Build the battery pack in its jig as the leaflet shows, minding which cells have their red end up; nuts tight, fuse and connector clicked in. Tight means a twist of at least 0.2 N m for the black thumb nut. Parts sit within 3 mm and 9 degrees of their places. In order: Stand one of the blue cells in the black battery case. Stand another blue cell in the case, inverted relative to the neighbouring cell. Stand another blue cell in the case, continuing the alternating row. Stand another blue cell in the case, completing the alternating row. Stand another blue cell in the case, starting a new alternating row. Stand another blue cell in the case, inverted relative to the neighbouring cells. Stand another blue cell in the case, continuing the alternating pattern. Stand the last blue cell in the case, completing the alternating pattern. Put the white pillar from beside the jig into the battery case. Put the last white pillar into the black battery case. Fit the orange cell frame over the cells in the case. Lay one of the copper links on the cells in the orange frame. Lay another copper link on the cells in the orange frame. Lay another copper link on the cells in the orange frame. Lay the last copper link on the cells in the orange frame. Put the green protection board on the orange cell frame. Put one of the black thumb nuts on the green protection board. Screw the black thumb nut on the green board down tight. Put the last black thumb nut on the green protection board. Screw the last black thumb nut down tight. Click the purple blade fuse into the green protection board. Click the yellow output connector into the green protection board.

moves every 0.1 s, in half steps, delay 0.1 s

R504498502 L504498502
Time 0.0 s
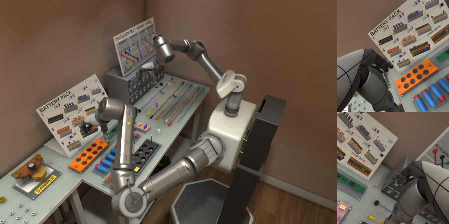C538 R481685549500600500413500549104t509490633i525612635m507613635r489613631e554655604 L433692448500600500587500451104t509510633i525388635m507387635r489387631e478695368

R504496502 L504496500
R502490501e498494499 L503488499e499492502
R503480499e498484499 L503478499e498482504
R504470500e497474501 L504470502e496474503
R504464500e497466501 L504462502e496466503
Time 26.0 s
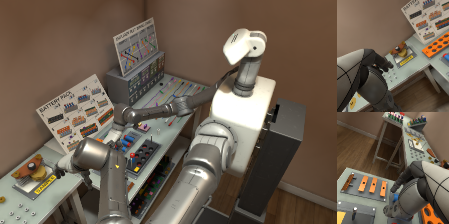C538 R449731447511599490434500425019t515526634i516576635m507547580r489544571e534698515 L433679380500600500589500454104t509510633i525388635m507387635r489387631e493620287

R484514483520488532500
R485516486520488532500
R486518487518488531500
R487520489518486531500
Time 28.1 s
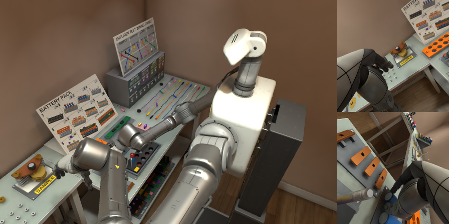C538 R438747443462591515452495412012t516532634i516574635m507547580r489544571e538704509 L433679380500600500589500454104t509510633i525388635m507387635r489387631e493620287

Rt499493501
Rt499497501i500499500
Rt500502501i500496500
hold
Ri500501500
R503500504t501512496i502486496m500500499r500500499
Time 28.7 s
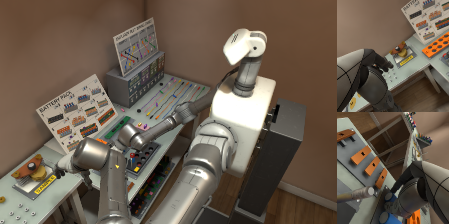C538 R438747443462591515452495412010t516534634i516573636m507547580r489544571e538704509 L433679380500600500589500454104t509510633i525388635m507387635r489387631e493620287

Rt503526490i505472490m500500496r500500497
R502496501t504535483i507462483
R502484501t504534484m500500497r500500497
R503468499t504534484m500500497r500500497
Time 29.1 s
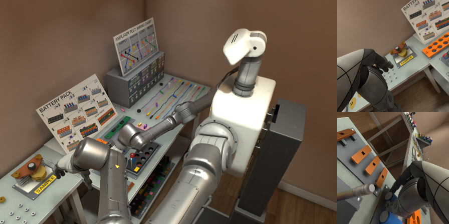C538 R438747444462591515452495413007t516536634i518571635m507547577r489544569e538704509 L433679380500600500589500454104t509510633i525388635m507387635r489387631e493620287

R503452499t504534484m500500497r500500497
R502440501499502497500t504534483m500500497r500501497
R501436503494506486500t504534483m500500497r500501497
R500434504485510475500t504534484m500500497r500501497
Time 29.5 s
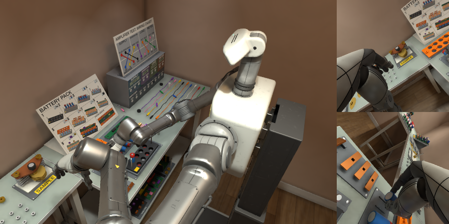C538 R438739444463592515451495413007t516536633i516571635m507547573r489544565e536702511 L433679380500600500589500454104t509510633i525388635m507387635r489387631e493620287

R502436505482512469500t504534484m500500497r500501497
R503436508480512468500t504534484m500501497e459452516
R508438511480510468500t504534484r500501498e460444527
R512440517480512468500t503534484r500501499e469452527
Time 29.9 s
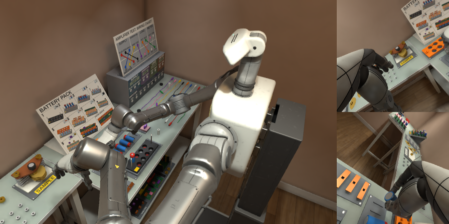C538 R438724445486599504443496418007t516536633i516571635m507548569r489546561e528694514 L433679380500600500589500454104t509510633i525388635m507387635r489387631e493620287

R518446522480512468500t503534484
R527454527479512470500t503534484
R536466531477512469500t503534484
R542478536476512471500t503534484
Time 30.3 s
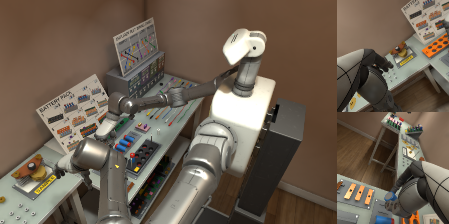C538 R444714448508599489435497424007t516536633i516571635m507548568r489546560e525687520 L433679380500600500589500454104t509510633i525388635m507387635r489387631e493620287

R544490542476512471500t503534484
R546498542476512471500t503534484
R549502541474512472500t503534484
R549504541474512472500t503534484
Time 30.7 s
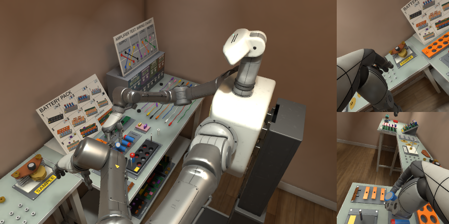C538 R454712456527592471428499430007t516536633i516571635m507548568r489546560e532689526 L433679380500600500589500454104t509510633i525388635m507387635r489387631e493620287

R547504541475512474500t503534484
R547506541475512474500t503534484i507463483
R547516541473512473500t503534484
R544526537470512474500t503534484
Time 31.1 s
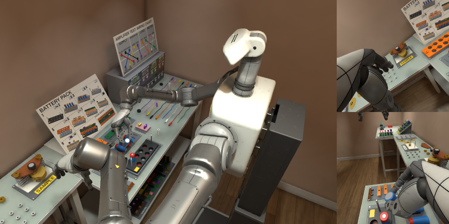C538 R464713463540578451422500437007t516536633i516571635m507548568r489546560e542694531 L433679380500600500589500454104t509510633i525388635m507387635r489387631e493620287

R536540531471512477500t503534484
R528550525471512477500t503534484
R521558517471512477500t503534484
R514558513471512477500t503534484
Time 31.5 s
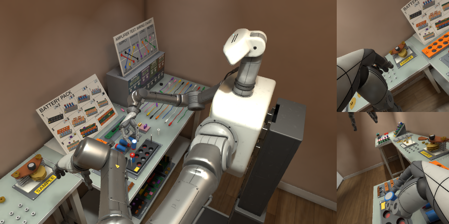C538 R470719468546561435417501444007t516536633i517571635m507548568r489546560e553700532 L433679380500600500589500454104t509510633i525388635m507387635r489387631e493620287

R510548507477508482500t503534484
R505534504485506490500t503534484
R504518502493504497500t503534484
Rt503534484
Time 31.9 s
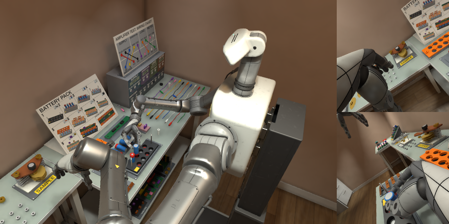C538 R472729470548542423414503449007t516536633i517571635m507548568r489546560e557705527 L433679380500600500589500454104t509510633i525388635m507387635r489387631e493620287

Rt503534484
Rt503534484
Rt503534484
R504502500499500502500t503534484
R506506501498500504500t503534484
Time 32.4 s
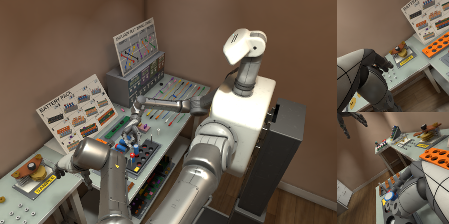C538 R472730470547541422414503449007t516536633i517571635m507548568r489546560e557706527 L433679380500600500589500454104t509510633i525388635m507387635r489387631e493620287

R506510501t503534484
R506512501t503534484
R504514502t503534484
R502516501t503534484
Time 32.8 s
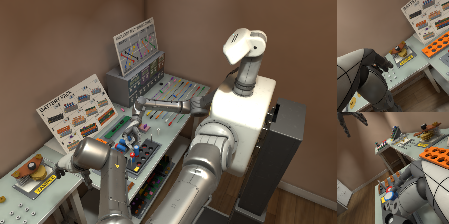C538 R473732470546541422414501449007t516536633i517571635m507548568r489546560e558707526 L433679380500600500589500454104t509510633i525388635m507387635r489387631e493620287

R502516501t503534484
R503512499t503534484
R503506499t503534484
Rt503534484
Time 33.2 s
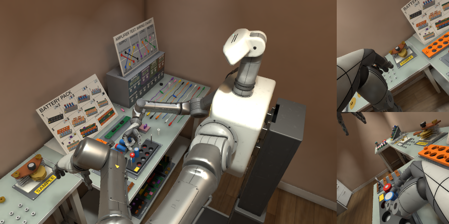C538 R473736470547541422414501449007t516536633i517571635m507548568r489546560e558707525 L433679380500600500589500454104t509510633i525388635m507387635r489387631e493620287

R504498502t503534484
Rt503534484
Rt503534484
Rt503534484
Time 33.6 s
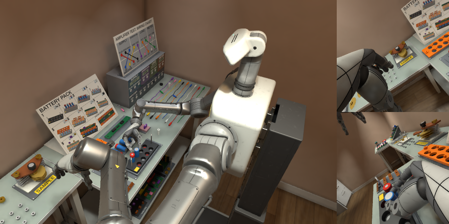C538 R473736470546541422414501449007t516536633i517571635m507548568r489546560e558707525 L433679380500600500589500454104t509510633i525388635m507387635r489387631e493620287

Rt501518494i503480494
R502496501t500501500i500499500
Rt500499500i500501500
R502496501
R503484499t500500499
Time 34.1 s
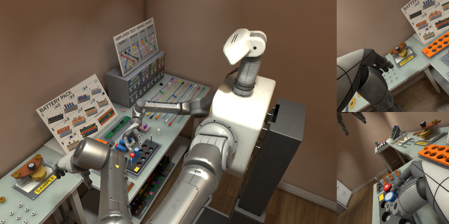C538 R473736470546541422414501449011t516534634i517573635m507548568r489546560e558707525 L433679380500600500589500454104t509510633i525388635m507387635r489387631e493620287

R503464499i500500499
R487456498505496504500t499496500i500504500m500500501
R463462493514486511500t499492500m500499506r500498505
R442476487522480515500t499493501r500497507
